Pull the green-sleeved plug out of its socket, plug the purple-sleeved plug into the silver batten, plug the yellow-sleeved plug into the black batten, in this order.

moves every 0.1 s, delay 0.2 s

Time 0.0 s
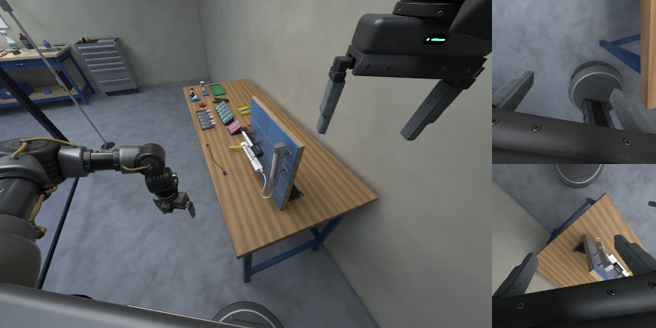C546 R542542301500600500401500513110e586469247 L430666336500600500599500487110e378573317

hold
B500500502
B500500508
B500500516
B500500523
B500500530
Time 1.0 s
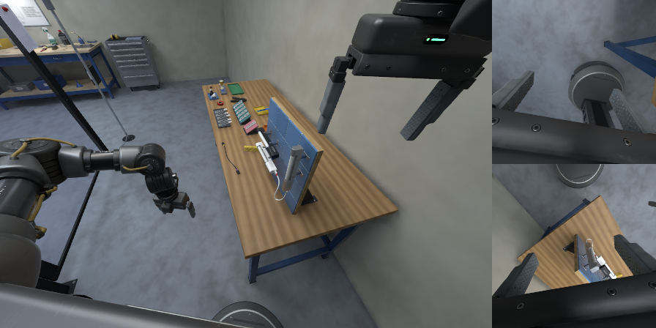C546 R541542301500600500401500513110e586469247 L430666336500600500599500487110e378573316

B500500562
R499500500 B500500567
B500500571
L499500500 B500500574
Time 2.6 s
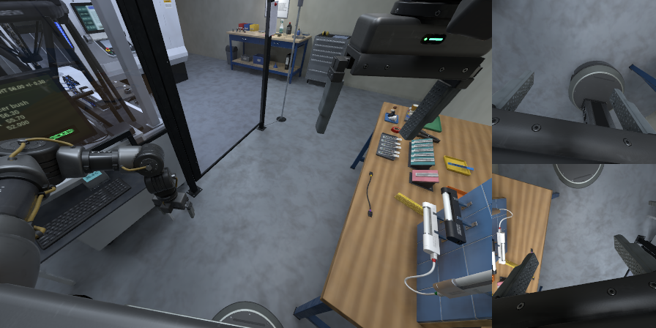C546 R541542301500600500401500513110e586469247 L429666336500600500599500487110e378573316

B500500559
B500500553
B500500547
B500500540
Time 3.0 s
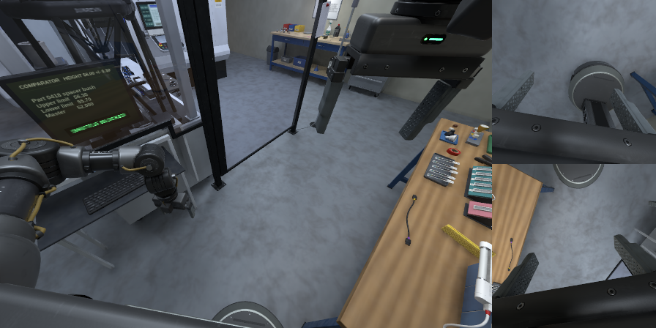C546 R541542301500600500401500513110e586469247 L430666336500600500599500487110e378573316

R502500499 L501499500 B500500533
B500500526
L502500500 B500500518
B500500511
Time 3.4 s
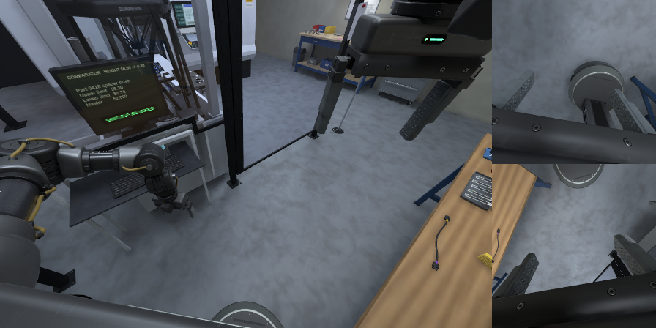C546 R541542301500600500401500513110e586469247 L430666336500600500599500487110e378573316

L502500500
R501500500 B503500499
B507500495
L500500501 B512500492
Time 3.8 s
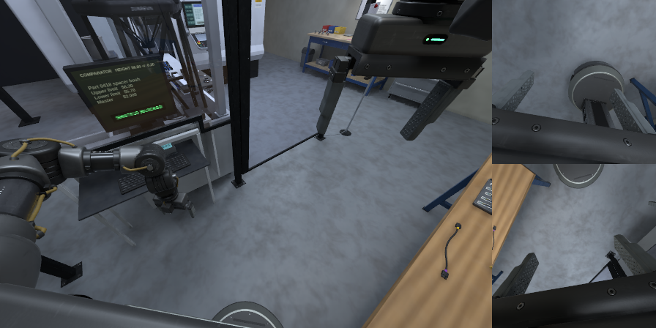C545 R541542301500600500401500513110e586469247 L430666336500600500599500487110e378573317

B516500490
B520500488
B524500486
B529500483
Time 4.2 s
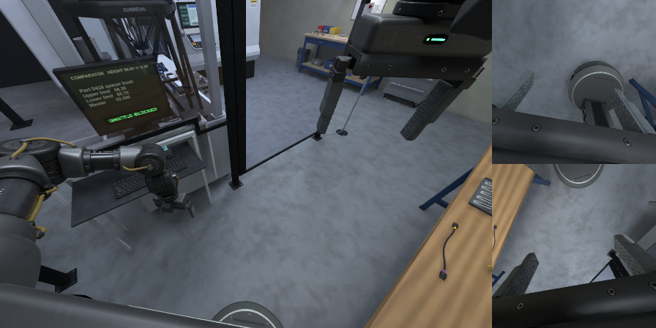C545 R542542301500600500401500513110e586469247 L430666336500600500599500487110e378573317

B533499481
B536499479
B540499478
L501500501 B544499476
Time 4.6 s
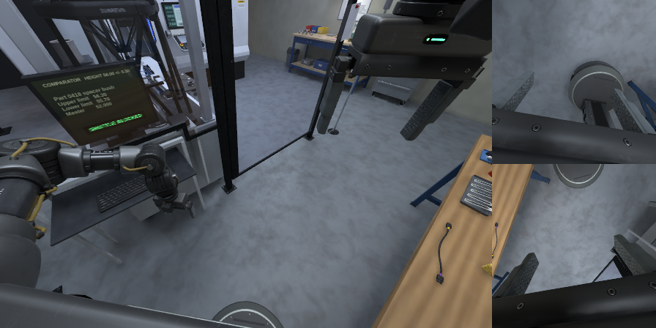C545 R542542301500600500401500513110e586469247 L430666336500600500599500487110e378573317

R501500501 B548499473
B552499471
B554499470
B557498468
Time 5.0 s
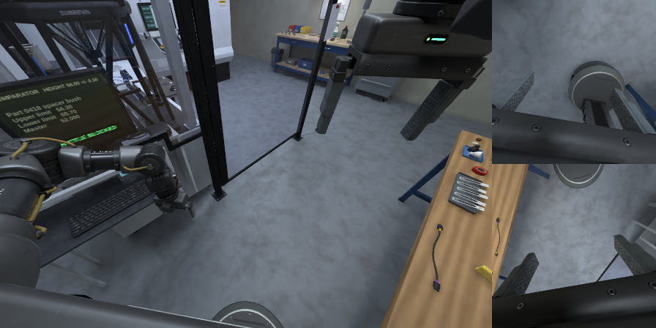C545 R542542301500600500401500513110e587469247 L430666336500600500599500487110e379573317

B561498465
B563498465
B565498465
B566498463
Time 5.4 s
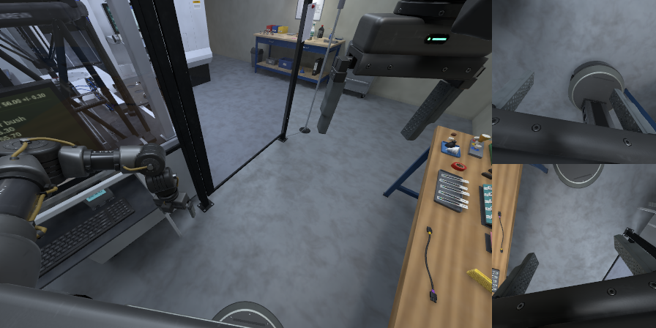C545 R542542301500600500401500513110e586469247 L430666336500600500599500487110e378573317

L501500500 B570497461
B570497460
B571497461
B574497460
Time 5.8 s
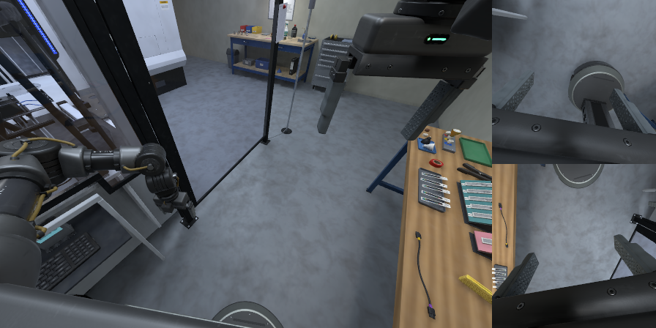C546 R542542301500600500401500513110e587469247 L430666336500600500599500487110e379573317

B575497459
B575497459
B574497459
B574497459
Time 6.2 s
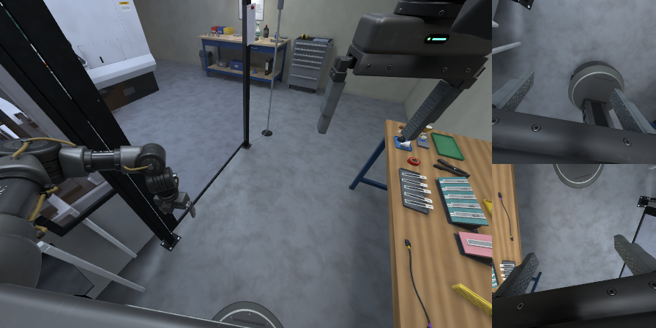C546 R542542301500600500401500513110e587469247 L430666336500600500599500487110e379573317

B575497459
B575497459
B573497459
B573497460
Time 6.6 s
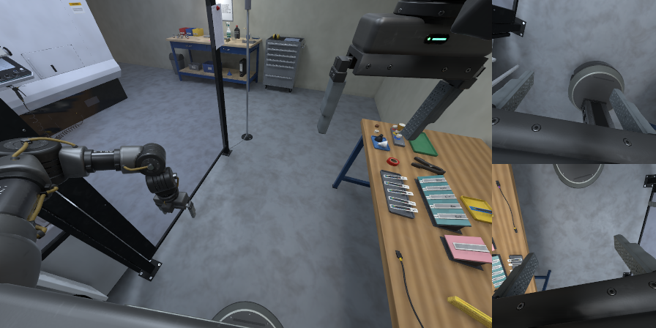C546 R542542301500600500401500513110e586469247 L430666336500600500599500487110e379573317

B571497461
B570497461
B569497462
B566497465
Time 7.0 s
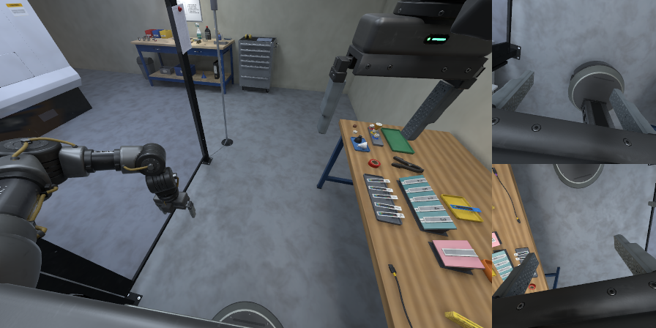C546 R542542301500600500401500513110e587469247 L430666336500600500599500487110e379573317

B564498465
B562498467
B559498467
L500499499 B557498468
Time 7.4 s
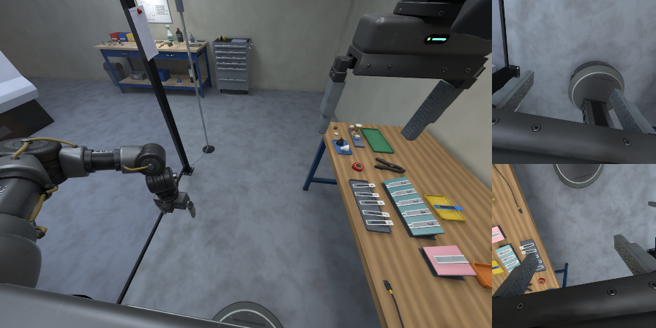C546 R542542301500600500401500513110e586469246 L430666336500600500599500487110e378573316

B553498471
B550498473
B546498475
B543498477
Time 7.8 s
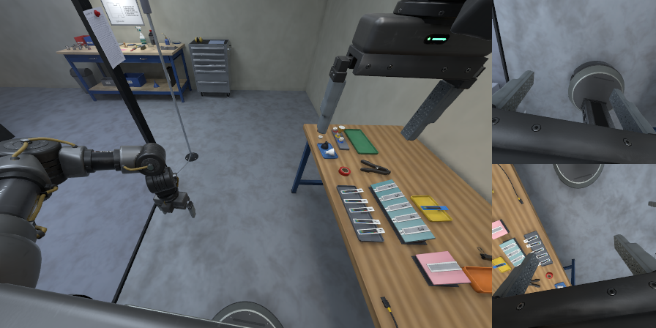C546 R542542301500600500401500513110e586469246 L430666336500600500599500487110e378573316

B539499480
B535499483
L499499498 B531499485
L499499498 B528499487
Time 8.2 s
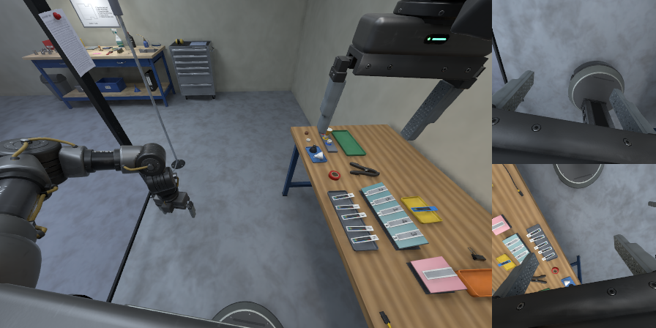C546 R542542301500600500401500513110e586469246 L430666336500600500599500487110e378573316

B523499490
R499500498 B519499492
B514500495
B510500496
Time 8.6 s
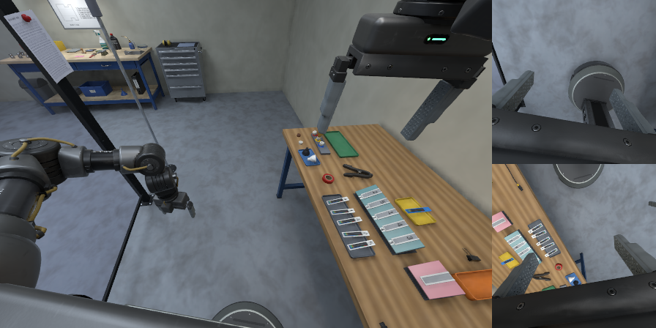C546 R542542301500600500401500513110e586469246 L430666336500600500599500487110e378573316

B506500496
B502500496
B500500493
B499500486
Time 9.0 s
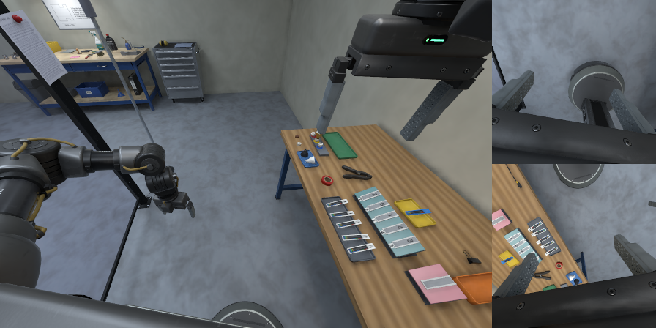C546 R541542301500600500401500513110e586469247 L430666336500600500599500487110e378573316

B499500479
R502500500 B500500473
L502500501 B500500467
B500500462
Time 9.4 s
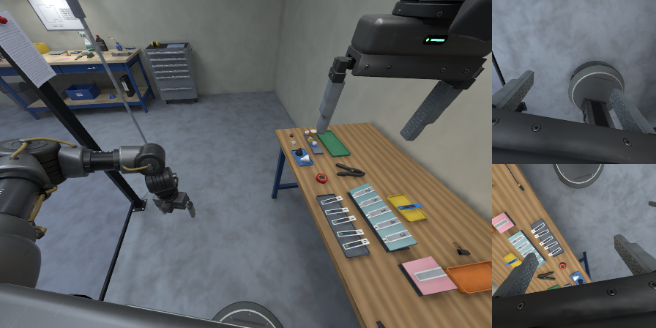C546 R542542301500600500401500513110e586469247 L430666336500600500599500487110e378573317

B500500456
B500500450
B500500445
R501500499 B500500440
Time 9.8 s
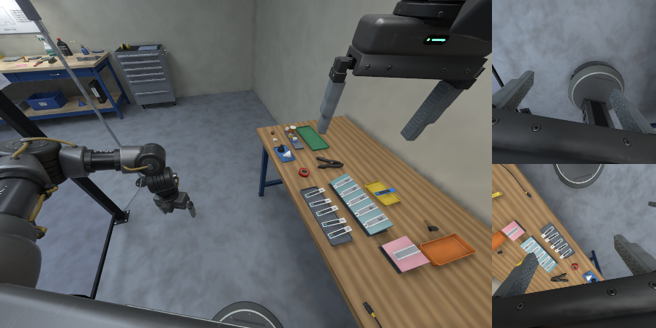C546 R542542301500600500401500513110e586469247 L430666336500600500599500487110e379573317

B500500436
L501500500 B499500431
B499499427
B500499425
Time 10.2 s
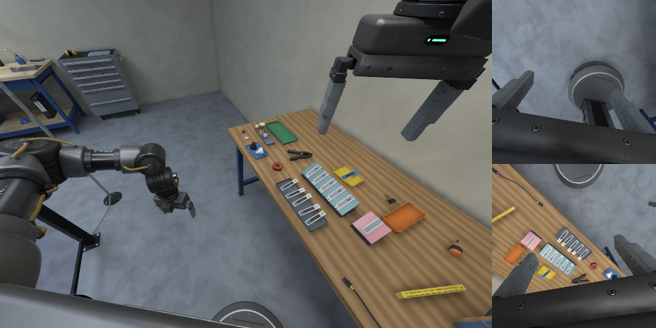C546 R542542301500600500401500513110e587469247 L430666336500600500599500487110e379573316

R501499499 B500499422
B499499420
B499499417
B500499416
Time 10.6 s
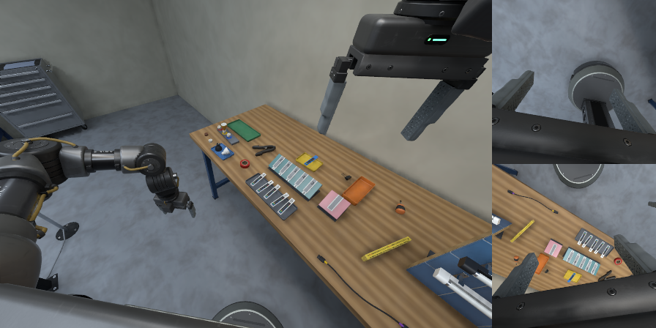C546 R542542301500600500401500513110e586469247 L430666336500600500599500487110e379573317

L501499500 B500499415
R501500499 L501499500 B499499416
B499499416
B500499418
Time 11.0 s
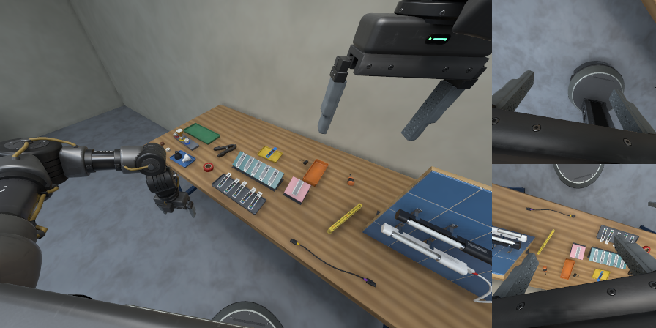C546 R542542301500600500401500513110e586469246 L430666336500600500599500487110e379573317

B500499420
B499499423
B499499426
B499499428
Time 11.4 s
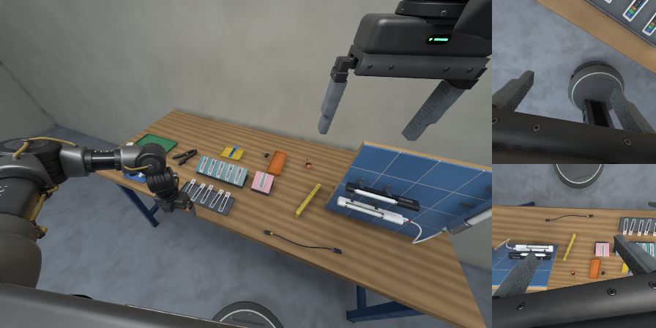C546 R542542301500600500401500513110e586469246 L430666336500600500599500487110e378573317

B499499432
B499499436
R499500500 B499499440
B499499446
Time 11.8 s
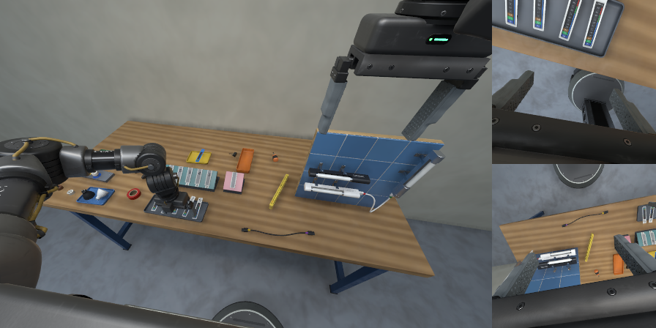C546 R542542301500600500401500513110e586469247 L430666336500600500599500487110e379573317

L499500499 B499499451
L499500499 B499499458
B499499464
B500499469
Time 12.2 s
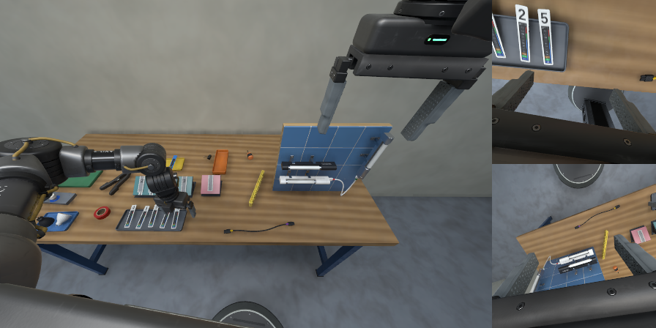C546 R542542301500600500401500513110e586469247 L430666336500600500599500487110e378573317

L499500500 B500499476
B499499484
R499500501 L498500500 B499499490
hold
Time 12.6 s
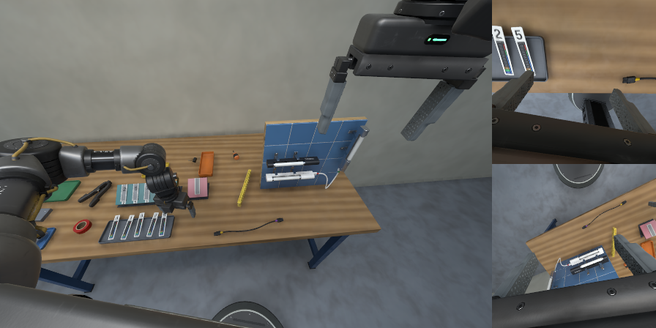C546 R542542301500600500401500513110e586469247 L430666336500600500599500487110e378573317

L499500499
hold
R500500500
hold
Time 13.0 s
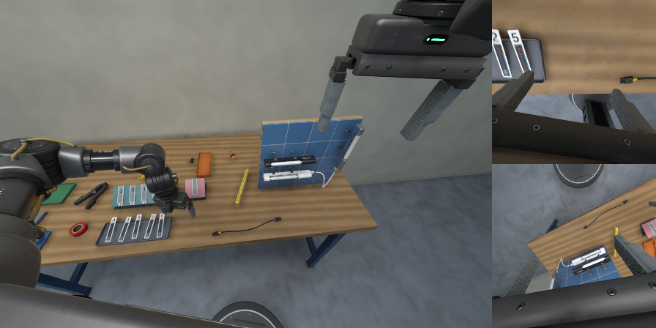C546 R542542301500600500401500513110e586469247 L430666336500600500599500487110e378573317

hold
R503505502500509500500e508505510 B500500500
R506510505500518500500e516511522
R510517508500528500500e520515528
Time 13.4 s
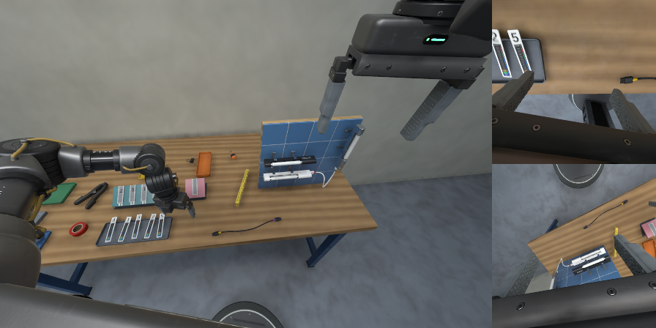C546 R542543301500600500401500517110e587470248 L430666336500600500599500487110e378573317

R513521511500535500500
R515525512500542500500
R516526512501547500500
R517528512502548500500
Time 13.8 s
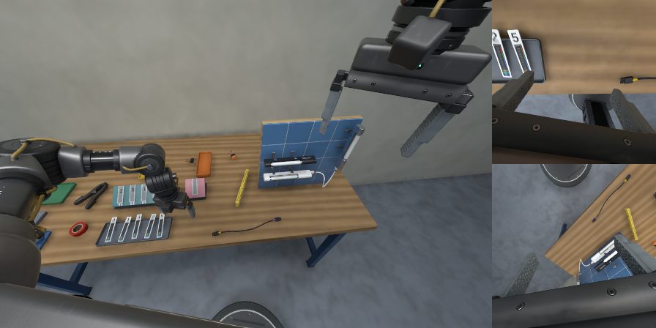C546 R546551305500600500420500560110e594476258 L430666336500600500599500487110e378573316

R517529513502548501500
R518530513502548501500e518517516
R519530513502548501500e516516514
R519530513502548502500e517517514
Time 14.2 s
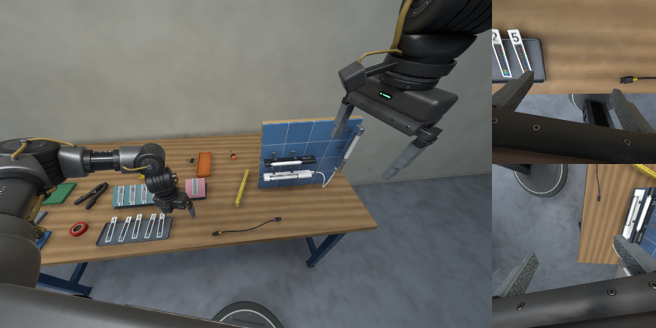C546 R554563311500600502477498597110e602483267 L430666336500600500599500487110e378573317

R519531513503548502500e518520514
R519531513504548503500e518521513
R519532513504548503500e518521512
R520532513505548504500e518521511
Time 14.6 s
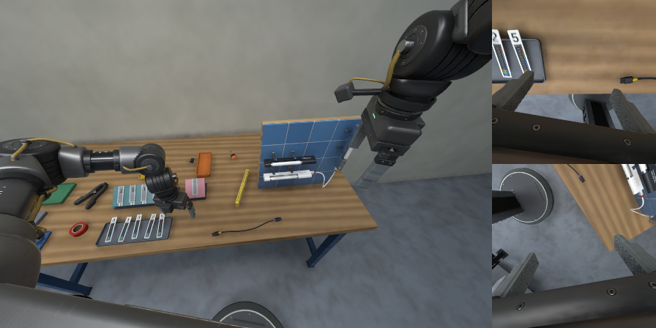C546 R561575316500600506543495590110e609491272 L430666336500600500599500487110e378573317

R520532513505548505500e518522509
R520532514505547506500e518523508
R520532514506548507500
R520532514507547507500
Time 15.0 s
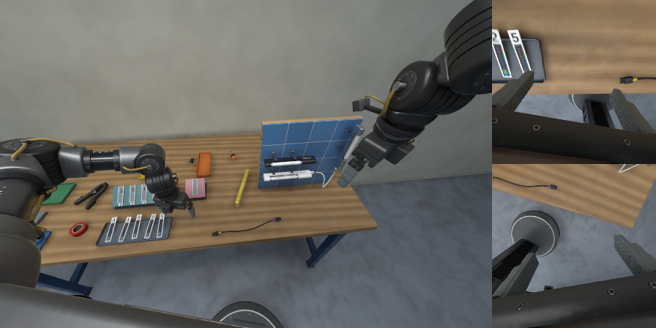C546 R569589322499599513591496542110e617500276 L430666336500600500599500487110e378573316

R520532514507547509500
R520532514508547510500e519526504
R519531515509547512460e519529503
R519530515509546513460e521532501
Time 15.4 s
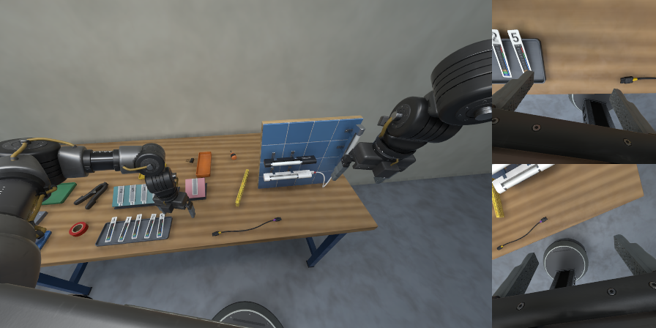C546 R578602328499597523597506477110e625511279 L430666336500600500599500487110e378573316

R519530515510545515460e523536498
R519530515511544516466e525542496
R517527514510541516500e523540495
R512517509507527511500e514525496
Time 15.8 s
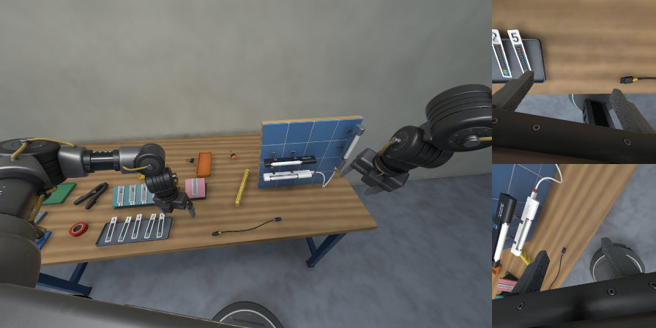C546 R585614334498593537561530427061e634525279 L430666336500600500599500487110e378573316

hold
R499500500
hold
hold
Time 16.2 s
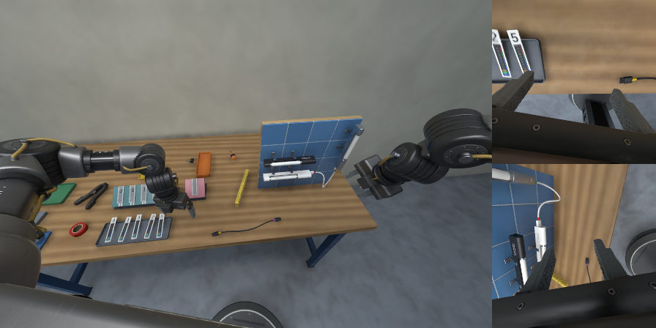C546 R588619336499591543539540417056e637532278 L430666336500600500599500487110e378573317

hold
hold
R501500500
hold
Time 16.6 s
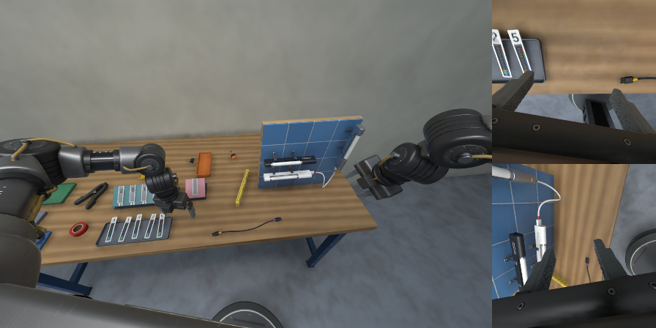C546 R588619336499591543539539417056e637532278 L430666336500600500599500487110e378573316

R500500500
hold
hold
hold
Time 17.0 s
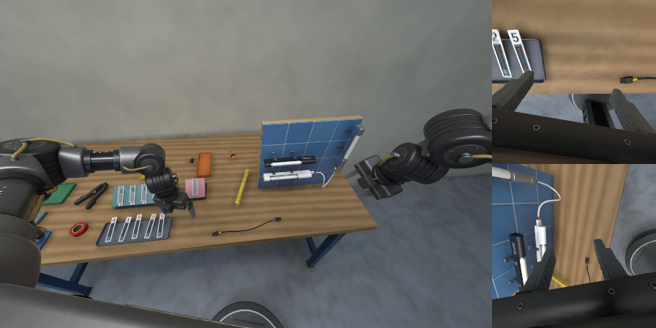C546 R588619336499591543539539417056e637532278 L430666336500600500599500487110e378573317

R507511506505516509500
R513521512510532519500
R518527515512540524500
R518526516513539526500e519538481
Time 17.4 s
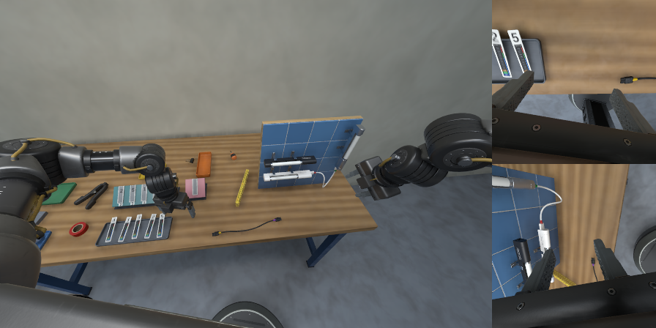C546 R591623339498587549516548414056e641538275 L430667336500600500599500487110e379573316

R516526516514538529500e518538479
R514524516515536531500
R513522516516534532500
R514521516516532534500
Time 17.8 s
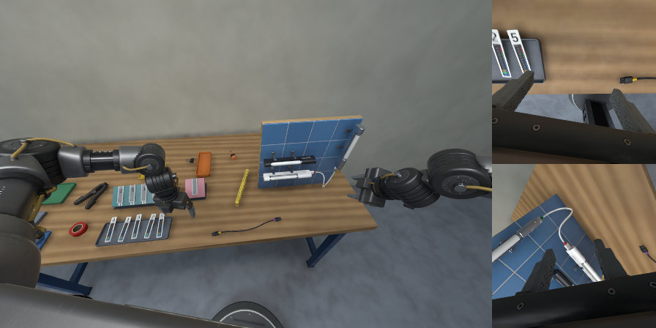C546 R597633346496576565452556432056e647553268 L430666336500600500599500487110e378573316

R515520516518529536500
R515520517520526537500e502544484
R515519519523521536500
R514518521526515534500
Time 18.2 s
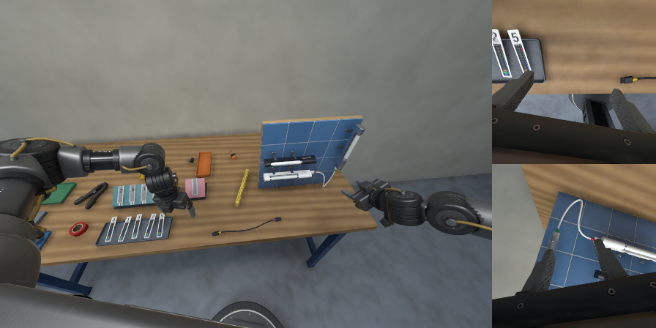C546 R602642353495556583409532473056e650571259 L430666336500600500599500487110e378573317

R513518523530509526500
R512517525532503517500
R509516524528500508500
R505514523520499503500
